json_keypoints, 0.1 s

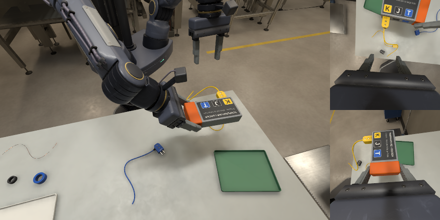R 588 -296 201, 46 55 -70, 77 -64 1, 79. L 520 -108 266, 22 -14 -96, -58 -82 -2, 64. Camera 705 -552 575, -40 47 -79, 78 63 -2
{"right": {"points": [532.7, -361.5, 285.0, 550.3, -264.2, 201.1, 626.1, -327.4, 201.6]}, "left": {"points": [493.3, -91.7, 381.5, 495.9, -142.5, 265.1, 544.3, -74.3, 266.4]}}

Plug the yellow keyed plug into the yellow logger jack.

{"right": {"points": [578.2, -357.4, 278.0, 607.4, -264.4, 195.0, 670.8, -326.5, 195.3]}, "left": {"points": [472.0, -44.6, 382.1, 472.8, -96.8, 265.6, 523.0, -26.0, 266.6]}}
